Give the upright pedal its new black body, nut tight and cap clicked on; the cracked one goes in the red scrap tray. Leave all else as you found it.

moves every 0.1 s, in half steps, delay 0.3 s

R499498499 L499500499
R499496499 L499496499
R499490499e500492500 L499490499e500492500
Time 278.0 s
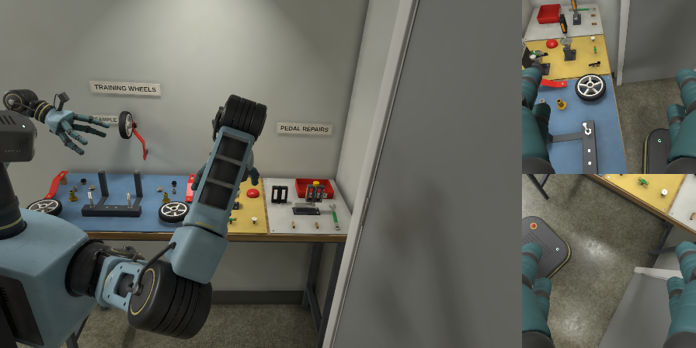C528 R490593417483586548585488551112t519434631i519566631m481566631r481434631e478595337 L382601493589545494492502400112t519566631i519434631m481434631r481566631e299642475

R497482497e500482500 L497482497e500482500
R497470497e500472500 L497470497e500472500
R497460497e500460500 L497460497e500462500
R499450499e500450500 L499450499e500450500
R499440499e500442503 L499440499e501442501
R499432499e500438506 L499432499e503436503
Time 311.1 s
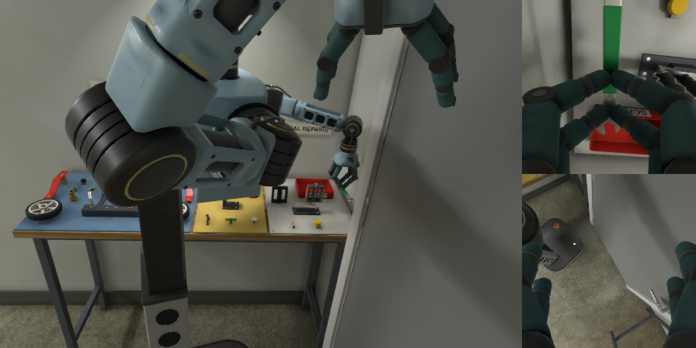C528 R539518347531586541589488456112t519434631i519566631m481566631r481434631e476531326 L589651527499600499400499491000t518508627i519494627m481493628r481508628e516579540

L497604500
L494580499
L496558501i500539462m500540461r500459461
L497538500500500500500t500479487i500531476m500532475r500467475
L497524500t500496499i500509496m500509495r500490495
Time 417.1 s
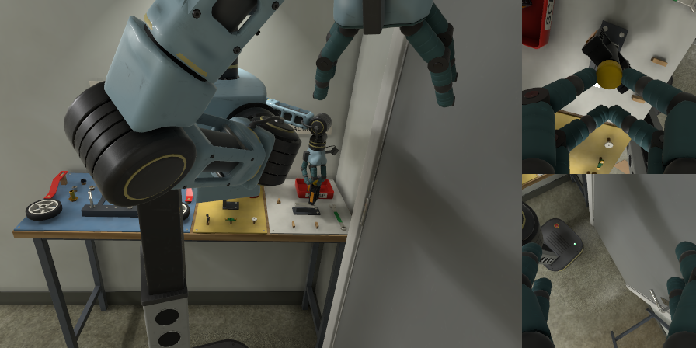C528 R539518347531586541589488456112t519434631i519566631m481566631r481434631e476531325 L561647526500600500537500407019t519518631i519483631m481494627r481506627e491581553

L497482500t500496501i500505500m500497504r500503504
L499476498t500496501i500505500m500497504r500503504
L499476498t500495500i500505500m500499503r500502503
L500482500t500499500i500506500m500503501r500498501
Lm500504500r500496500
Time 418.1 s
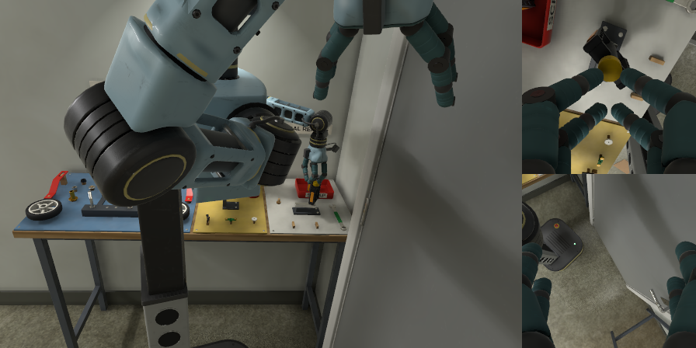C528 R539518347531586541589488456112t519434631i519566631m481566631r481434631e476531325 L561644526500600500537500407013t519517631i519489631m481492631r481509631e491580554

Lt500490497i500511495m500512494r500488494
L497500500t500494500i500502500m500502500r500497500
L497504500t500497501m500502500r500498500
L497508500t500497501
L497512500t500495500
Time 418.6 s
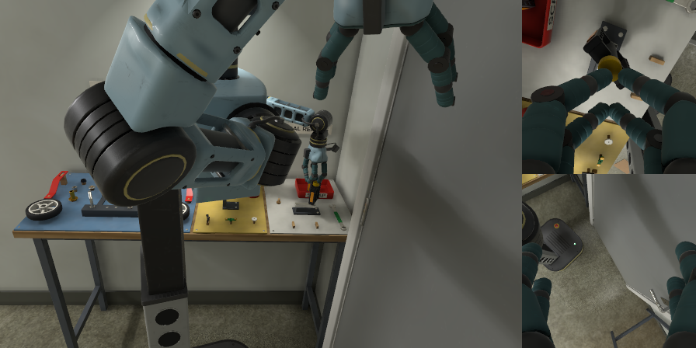C528 R539518347531586541589488456112t519434631i519566631m481566631r481434631e476531325 L561644526500600500537500407000t519512630i519498629m481494631r481506631e491580554

L497514500t500494500
L498516501t500496498i500504498m500507497r500494497
L497520502t500494497i500509496m500511495r500489495
L497524502
L498528504
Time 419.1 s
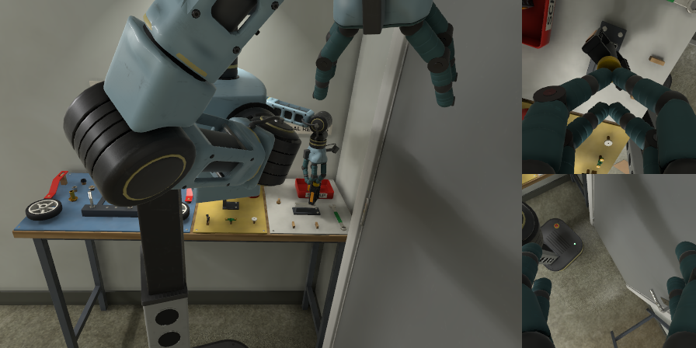C528 R539518347531586541589488456112t519434631i519566631m481566631r481434631e476531325 L561645525501600500537499407000t519509632i519495631m481493632r481507632e491580554

L498530504
L498532504
L501502504498500501500
L501502504500500503500
hold
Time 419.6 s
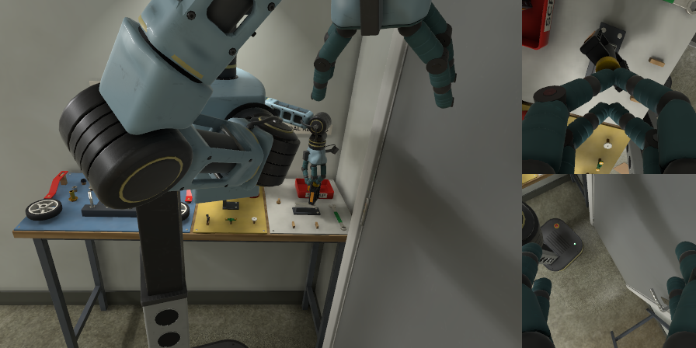C528 R538518346531586541589488456112t519434631i519566631m481566631r481434631e476531325 L561646525503600500537499407000t519510631i519498629m481494632r481506632e490581554

hold
hold
hold
L498486501500500503500t500494498i500505498m500509496r500491496
L498468501t500508503i500490504m500494502r500506502
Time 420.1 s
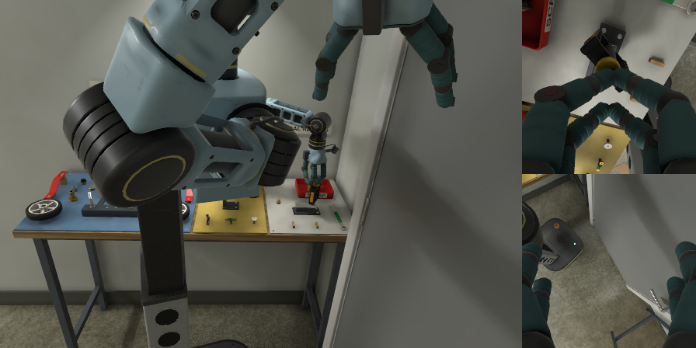C528 R539518347531586541589488456112t519434631i519566631m481566631r481434631e476531325 L561645525502600500537499407000t519510631i519498630m481494632r481506632e490580554

L495444496502500496500t500536505i500460507m500463505r500537505
L489428488505500487500t500550501i500440501m500443500r500557500
L481418477507500475500t500546496i500447497m500448497r500552497
L474412467510500466500
L471412462511500460500
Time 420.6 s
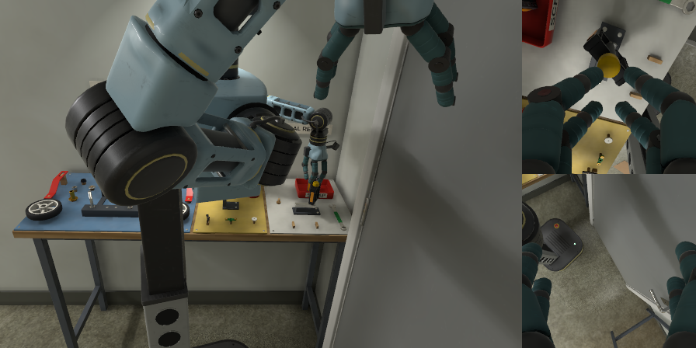C528 R539518348531586541589488456112t519434631i519566631m481566631r481434631e476531326 L561639525503600501537500407057t519540637i519467637m481466637r481534637e489578555

L473414461512500458500t500503499
L475424464510500462500
L478434469509500467500
L485456479504500478500
hold
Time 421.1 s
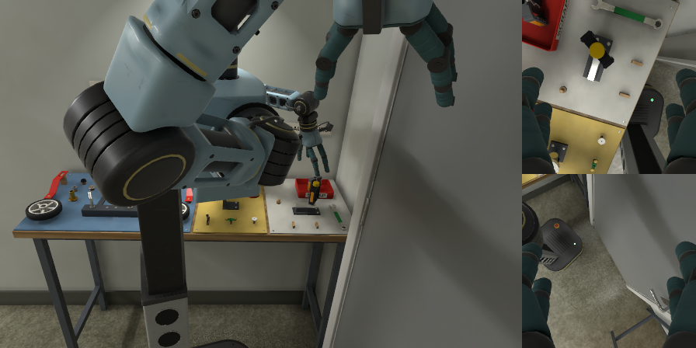C528 R539518347531586541589488456112t519434631i519566631m481566631r481434631e476531325 L557622518529595509537497407112t519566631i519435631m481435632r481566631e480572559

hold
hold
hold
hold
L497500500
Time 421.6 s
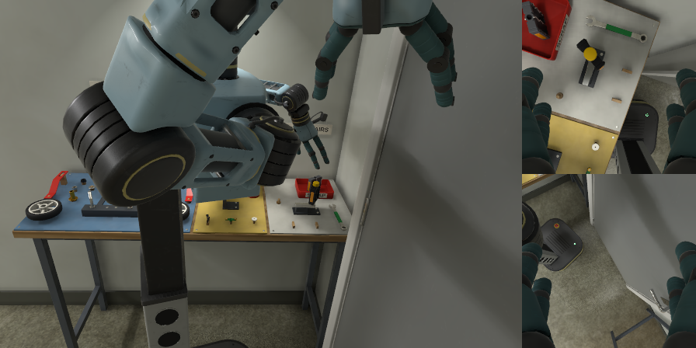C528 R539518347531586541589488456112t519434631i519566631m481566631r481434631e476531325 L555616516538592510537495407112t519566631i519435631m481434632r481566631e477569559

hold
hold
hold
hold
hold
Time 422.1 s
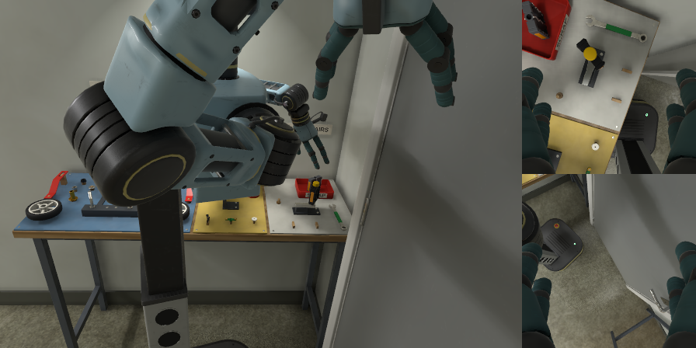C528 R539518347531586541589488456112t519434631i519566631m481566631r481434631e476531325 L555616516538592510537495407112t519566631i519435631m481434632r481566631e477569559

hold
hold
hold
hold
hold
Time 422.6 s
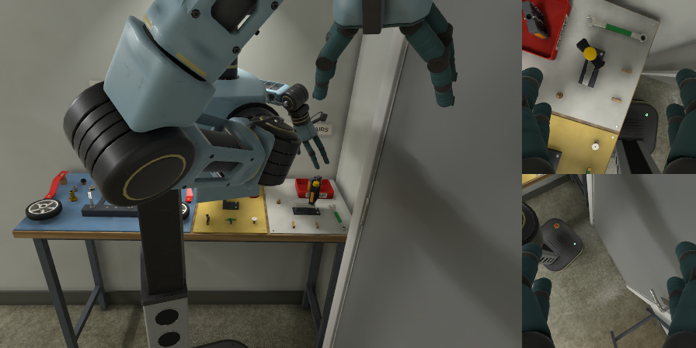C528 R539518347531586541589488456112t519434631i519566631m481566631r481434631e476531325 L555616516538592510537495407112t519566631i519435631m481434632r481566631e477569559

done
